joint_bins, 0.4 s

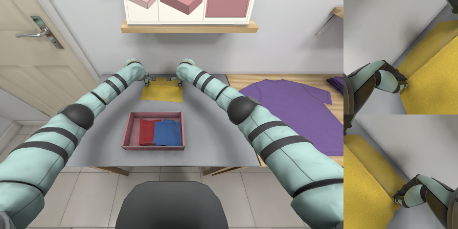R joints 79 16 -51 45 53 -70 66, 716 -48 786, 0 0 -100, 100 0 0, 0, tips 11 35 104, 18 38 104, 3 39 104. L joints 70 29 -44 58 55 -73 59, 716 150 788, 0 0 -100, -100 0 0, 0, tips 14 -34 104, 19 -45 106, 4 -41 104. Torso joints 178. Base. Head 0 45. Camera 183 0 1281, 54 0 -84, 0 -100 0

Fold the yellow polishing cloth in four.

127 139 135 158 136 100 142 0 128 128 128 128 128 128 128 128 128 128 137 134 151 137 104 140 1 128 128 128 128 128 128 128 128 128 128 128 128 128 128 128
